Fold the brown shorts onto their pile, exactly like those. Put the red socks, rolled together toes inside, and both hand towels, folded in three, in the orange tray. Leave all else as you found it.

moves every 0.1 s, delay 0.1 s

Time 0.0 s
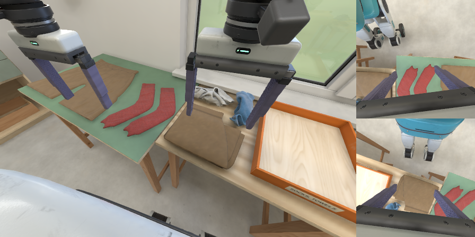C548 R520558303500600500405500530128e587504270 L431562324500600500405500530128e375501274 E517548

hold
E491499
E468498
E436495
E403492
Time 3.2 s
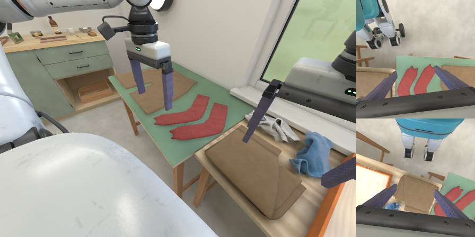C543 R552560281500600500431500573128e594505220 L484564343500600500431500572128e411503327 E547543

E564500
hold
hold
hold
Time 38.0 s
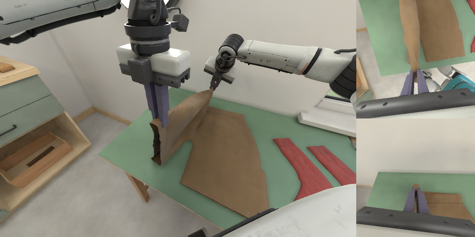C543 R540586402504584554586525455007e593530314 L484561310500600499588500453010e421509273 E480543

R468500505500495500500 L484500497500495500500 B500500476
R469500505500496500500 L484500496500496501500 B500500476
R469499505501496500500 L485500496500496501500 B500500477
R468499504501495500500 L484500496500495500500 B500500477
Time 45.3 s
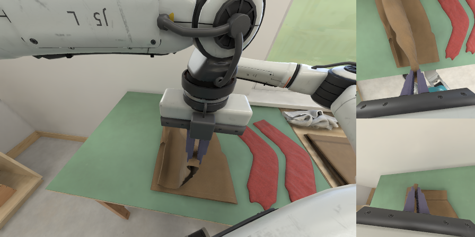C543 R505591399465575556586550487006e589538316 L505572291500600500599500485010e432504274 E480543

R481500500500497500500 L492500500499497500500 B500500482
R479499500500497500500 L491500500499497500500 B500500481
R478500499500497500500 L490500500500496500500 B500500480
R477500499501496500500 L490500500500496500500 B500500479
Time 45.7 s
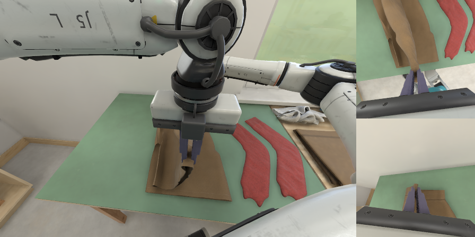C543 R497592399462575554586550491006e583538318 L502573291500600500599500490010e429504274 E480543

R475500498501496500500 L490500500500496500500 B500500478
R474500499500496500500 L489500499500496500500 B500500477
R473499498500496500500 L488500499500496500500 B500500477
R472499497500496501500 L488500499500496500500 B500500477
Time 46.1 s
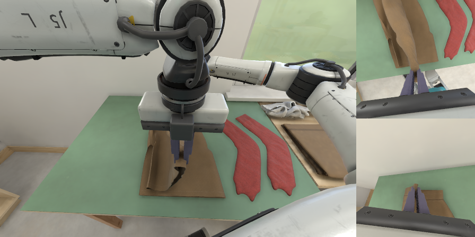C543 R487592398460575552587550496006e576538321 L498573291500600500600500495010e425503272 E480543

R471500496500495501500 L488500499500496500500 B500500477
R471500496500495500500 L488499498500496501500 B500500476
R471500496500496500500 L488499498500495501500 B500500476
R471500495501496500500 L488500498500495500500 B500500477
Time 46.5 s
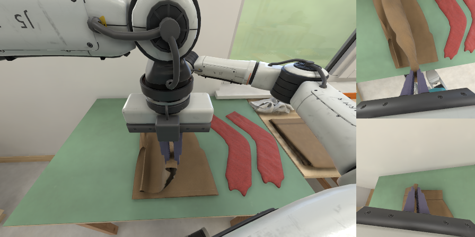C543 R472592396455575549587550502006e565539323 L492573290500600500600500502010e419503271 E480543

R471500494501495500500 L488500498499496500500 B500500477
R471499494500495500500 L488500498499495500500 B500500477
R472499494500496500500 L488500497500495500500 B500500478
R473500493500496500500e479498500 L488500497500496500500 B500500479
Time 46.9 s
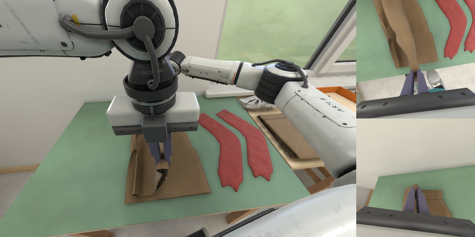C543 R461592394452575546586550508006e557540324 L487573290500600500600500509010e415503268 E480543

R473500493500496501500e479497500 L488500497500496500500 B500500480
R474499494500496501500e479499499 L489500497500496500500 B500500480
R476499493500496500500e480501498 L490500497500496500500 B500500481
R478500492501496500500 L491499497500496500500 B500500483
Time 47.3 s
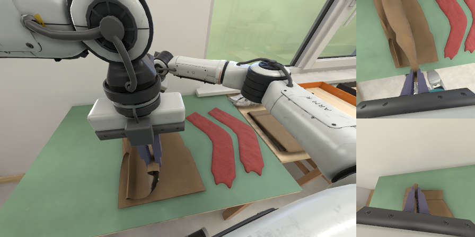C543 R449591391449575543585550513006e547539323 L482572288500600500599500515010e410502266 E480543

R478501492501497500500 L491499497500496500500 B500500485
R479500493500497500500 L491500497500497500500 B500500486
R481499493500497500500 L492500498500497500500 B500500487
R483500494500497500500 L493500498500497500500 B500500488
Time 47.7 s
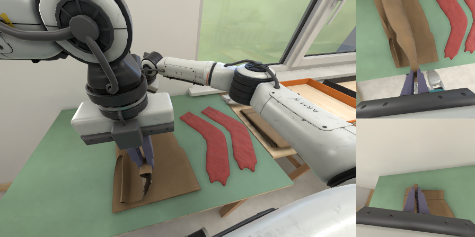C543 R438591387447575540585550519006e538539322 L477572287500600500598500522010e406502264 E480543

R485500494500497500500 L494500497500498501500 B500500490
R487500495 L495500498500498501500 B500500492
R488499495500498501500 L495499498500498500500 B500500494
R490500496 L495500498 B500500496
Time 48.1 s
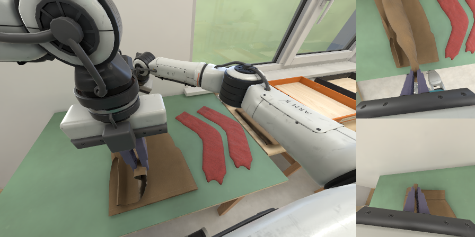C543 R432591385446575538584550521006e533540321 L475572286499600500597501525010e404502262 E480543

R492500497500499500500 L497500499500499500500
R494500498 L498500499500499500500
R496499498500499500500 L498500499500499500500
R497500499
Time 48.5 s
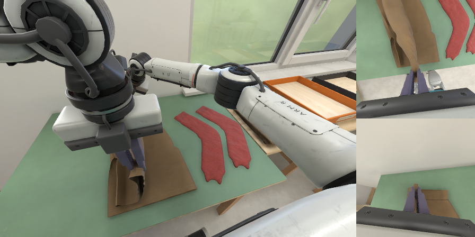C543 R429591384445575536583550523006e530540320 L473572285500600500596500527010e402502261 E480543

R499500500
hold
hold
hold
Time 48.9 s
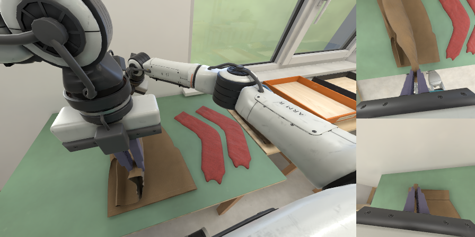C543 R428591383445575536583550524006e529540319 L473572285500600500596500527010e402502261 E480543

R500500500
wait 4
Le498512506
Le497522511
Le497525511
Le499525511
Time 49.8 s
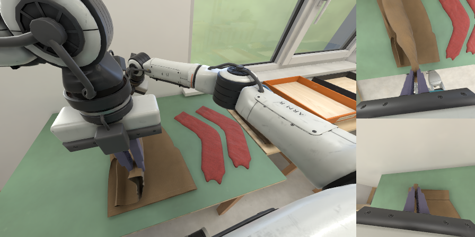C543 R428591383445575536583550524006e529540320 L473572285500600500596500527010e401507263 E480543

R501500500 L501501500e501519509
R502501500 L504504501e504510507
R503503501500500501500 L507507501500500501500
R504505502 L509509503500500502500
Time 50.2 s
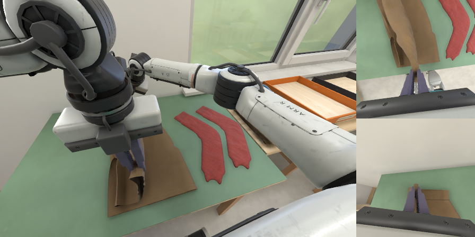C543 R429591383445575536583550524006e530540320 L474573285500600500596500527010e402515267 E480543

R506506502499500501500 L511512503
R507507502499500502500 L514515503499500501500
R507507502 L515517504499499502500
R508508502500500501500 L515517504
